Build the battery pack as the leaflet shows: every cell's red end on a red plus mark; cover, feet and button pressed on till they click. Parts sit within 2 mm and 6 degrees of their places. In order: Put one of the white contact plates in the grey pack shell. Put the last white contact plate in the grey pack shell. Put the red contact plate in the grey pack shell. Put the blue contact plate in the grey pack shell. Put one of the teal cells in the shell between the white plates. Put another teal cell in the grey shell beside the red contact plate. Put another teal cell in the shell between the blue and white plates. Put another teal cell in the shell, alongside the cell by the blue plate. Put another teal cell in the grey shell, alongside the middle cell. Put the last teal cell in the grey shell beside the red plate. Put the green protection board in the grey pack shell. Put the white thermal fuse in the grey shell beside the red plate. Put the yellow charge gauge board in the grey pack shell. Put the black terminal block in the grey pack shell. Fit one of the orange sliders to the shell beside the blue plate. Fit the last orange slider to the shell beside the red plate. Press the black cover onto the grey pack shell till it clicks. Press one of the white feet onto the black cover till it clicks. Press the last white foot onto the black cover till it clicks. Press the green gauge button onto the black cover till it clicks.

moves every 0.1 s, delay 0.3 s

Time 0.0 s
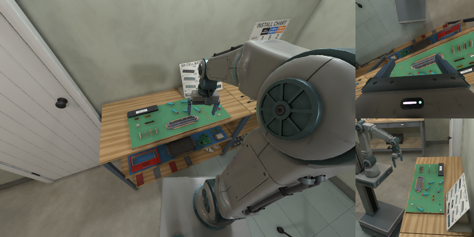C549 R526610354500600499400500498110e533520272

hold
B503500495
B510500482
B520499464
R501501502 B530499448
B536498437
R501500501 B540498432
R501500500 B540497430
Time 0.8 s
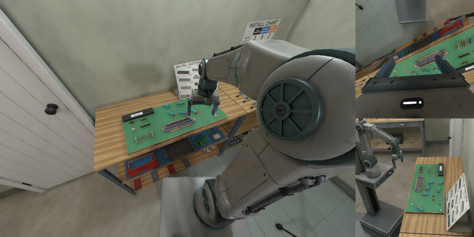C549 R526610354500600499400500498110e533520271

B537498436
B531498445
B524499461
B514499477
B505500497
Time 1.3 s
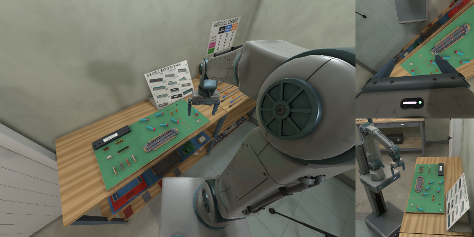C549 R526610354500600499400500498110e533520270

R499499498 B502500514
B504500531
R498500501 B508500546
B511500558
B513500567
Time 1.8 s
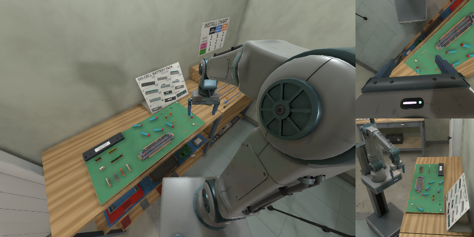C549 R526610354500600499400500498110e533520273

B514501573
B515501575
B514501572
B512500565
B510500555
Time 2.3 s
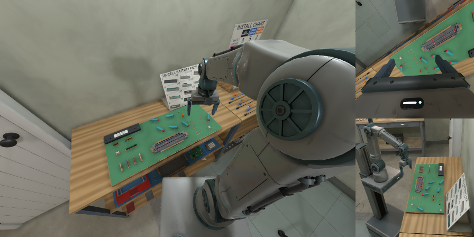C549 R526610354500600499400500498110e533520271

B508500541
B505500525
R501500500
hold
hold
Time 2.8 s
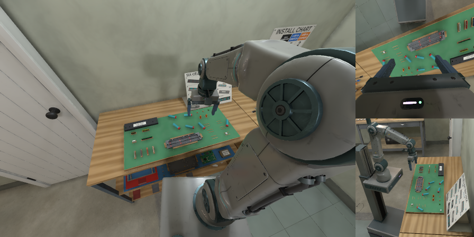C549 R526610354500600499400500498110e533520272

hold
hold
hold
hold
R493503498500499500460
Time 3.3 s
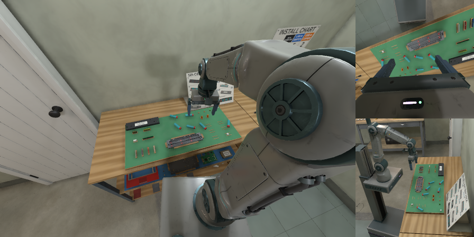C549 R526610354500600499400500498110e533520272

R485507496500498500460
R476512494500498500460
R470516492500497500460
R462520491500497500460
R457523489500497500477
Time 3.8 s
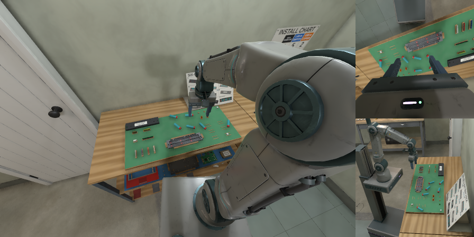C549 R522612353500600499400500497068e533520272

R454526488500497501500
R453526488500497501500
R454526488500497500500
R454526488500496500500
R454526488500496501500
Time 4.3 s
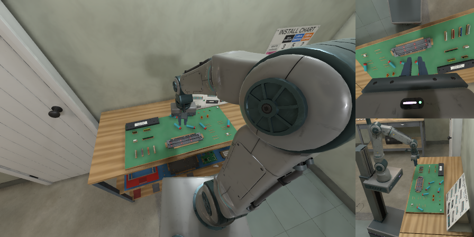C549 R501624347500600499400500491016e530521277

R454526488500497501500
R454527488500497501500
R454527488500497501500
R455527488500497500500
R455527488500497500500
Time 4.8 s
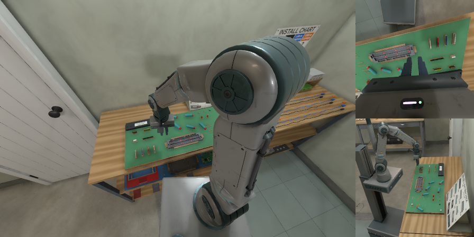C549 R474639341501600499401500485016e519524291

R455529489500496501500
R456529489500496501500
R457529489500497501500
R459529489500497500500
R466527491500497500500
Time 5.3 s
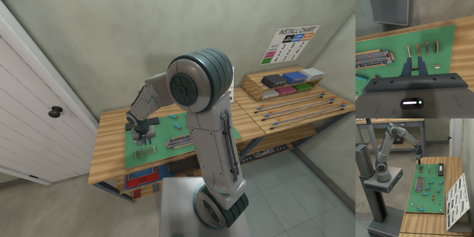C549 R453653335501600499402500479016e506531301

R473524493500497501500
R482518495500498501500
R490514497500498501500
R496507499
hold
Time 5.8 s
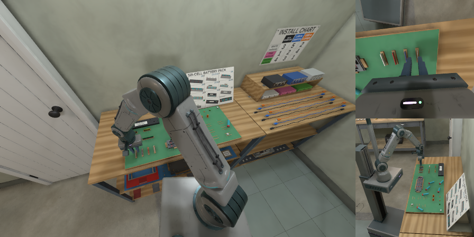C549 R434667331501600499403500474016e489542308

hold
R500500500
R500501501
R501504502
R502506503501500499500
R501508502
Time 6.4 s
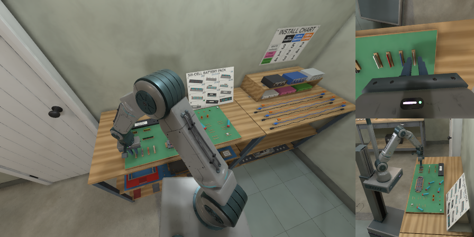C549 R433670330500600499404500473016e486544309

R500508500
R500506500
hold
R500501500
R500500500500500500484
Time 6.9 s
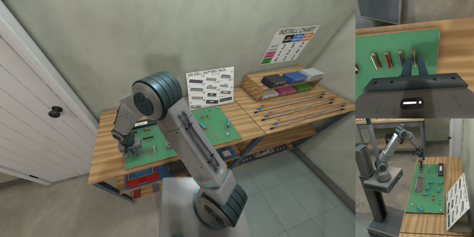C549 R433673331501600500404501473016e484546310

hold
hold
hold
hold
hold
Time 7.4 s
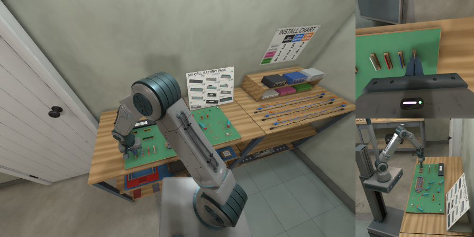C549 R433674331501600500404501473002e484546310

R501496499
R502491500
R507485502
R515481504
R527482509
R539485512
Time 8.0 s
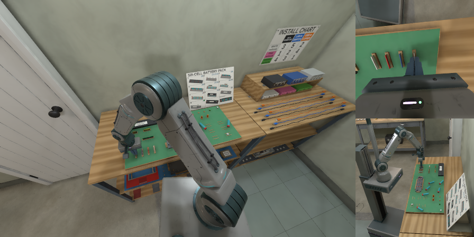C549 R434671331501600500404501473001e486544309

R549488515
R553491517
R555494517
R555497517
R555499517
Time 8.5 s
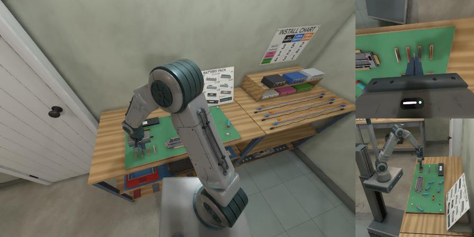C549 R449664336501600500404501473001e498537308

R555501517
R554503517
R553505516
R546508514
R538511512
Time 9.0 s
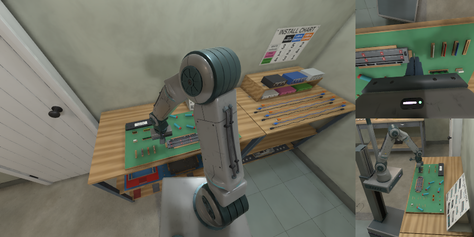C549 R478662345500600499404500473001e513532308

R525512509
R515511505
R506507501
hold
R500500500
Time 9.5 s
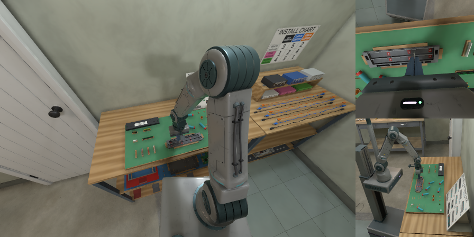C549 R500667351500600499404500473001e523533313

hold
hold
R500501500
R499502500
R499504500
R500505500
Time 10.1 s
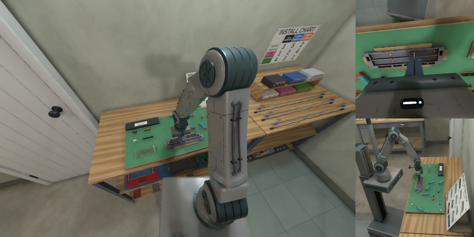C549 R501669352501600499404500473001e523533314

R500504499
R500503499
R500504500
R500506500
R500506500
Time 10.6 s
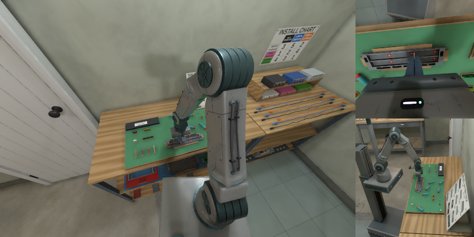C549 R501670352501600499404500473001e522534315

hold
hold
R500500500500500499511
hold
R500500500500500500500
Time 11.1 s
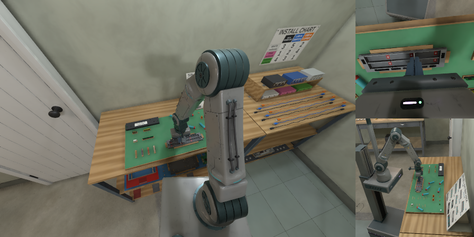C549 R501673351501600499404500473001e521536317

hold
hold
hold
R500495500
R499490500
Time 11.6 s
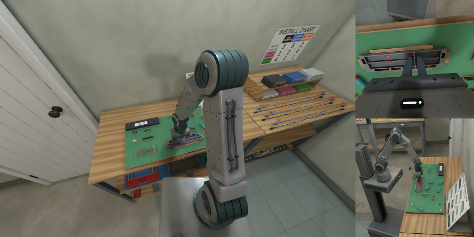C549 R501673351501600499404501473012e521536317

R493486498
R485487495
R473489491
R463492488500500500504
R456495486
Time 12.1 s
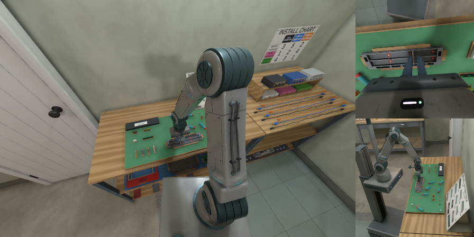C549 R499669351501600499404501473012e521534314

R453497485
R452500484
R454503485
R461505487
R469506490500500501500
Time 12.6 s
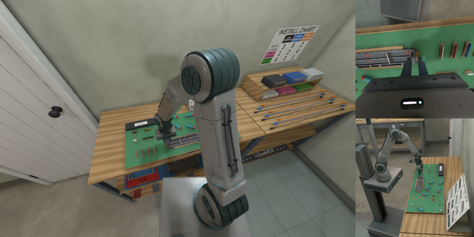C549 R478665344501600500404501473016e512533310

R478507493
R487508496
R494506498
hold
hold
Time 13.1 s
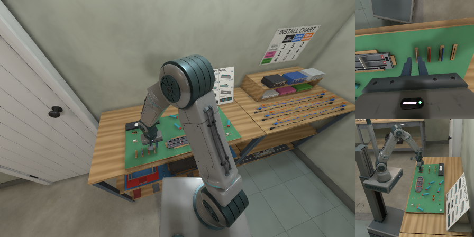C549 R461669339501600500404501473016e501536310

hold
R500503500
R501507500
R501509500
R500508501
R500505500
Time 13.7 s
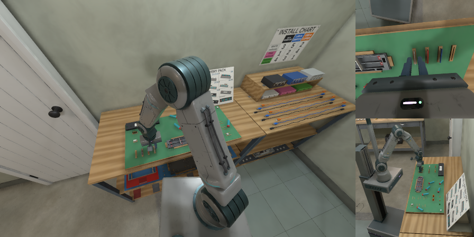C549 R460670339501600500404501473016e499538310

R500503500
hold
hold
R500500500500500500484
hold
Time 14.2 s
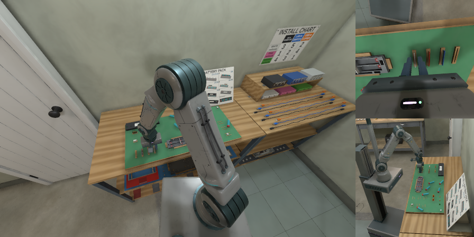C549 R460673339501600500404501473016e498540312

hold
hold
hold
hold
R500496500
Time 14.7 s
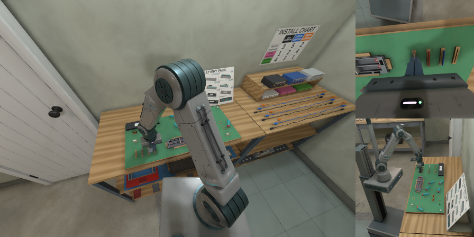C549 R460674339501600500404501473001e498540312

R501490501
R507484502
R515482504
R528482508
R540485512
R549488516
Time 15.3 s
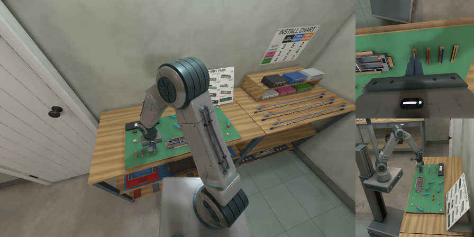C549 R462670339501600500404501473001e500537311

R553492517
R555496517
R556499517
R555502517
R553504517
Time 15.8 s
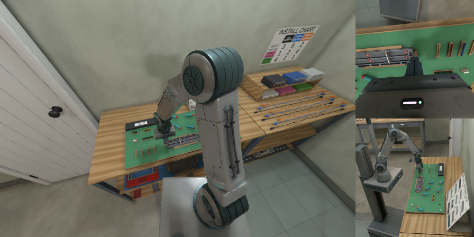C549 R482663345500600500404500473001e515531308

R547507514
R539509512
R526511508
R514511505
R506507502
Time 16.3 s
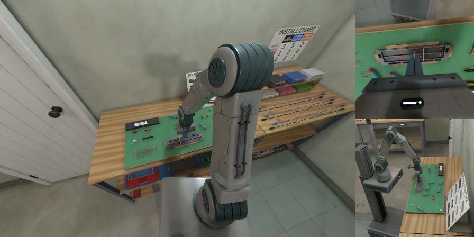C549 R510664354500600499404500473001e528531311

hold
hold
hold
hold
R500502500
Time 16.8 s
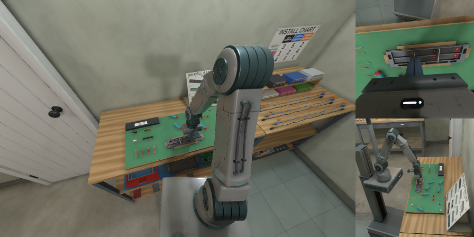C549 R517668356500600499404500473001e531533315

R499504500
R499505500
R500505500
R500504499
R500504500
R500504500
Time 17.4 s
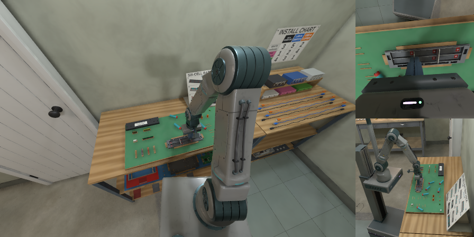C549 R517670356500600499404500473001e530534316

R500505500
R500505500
R500503500
Re503501502
hold
